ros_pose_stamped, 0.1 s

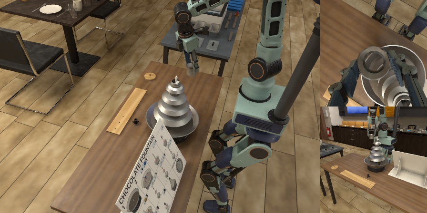R 346 21 1087, -20 -21 -96, -72 69 0, 57. Base. Camera 166 1033 1777, 22 -69 -69, -94 -34 4
pose: {position: {x: 0.3464, y: 0.0209, z: 1.0875}, orientation: {x: 0.387, y: -0.910, z: 0.059, w: 0.137}}
gripper: {position: 0.0566}
base: {forward: 0.0000, left: 0.0000, turn_left: 0.000}

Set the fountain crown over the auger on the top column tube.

pose: {position: {x: 0.3634, y: 0.0575, z: 1.1233}, orientation: {x: 0.386, y: -0.910, z: 0.058, w: 0.138}}
gripper: {position: 0.0509}
base: {forward: -0.0001, left: 0.0001, turn_left: 0.000}
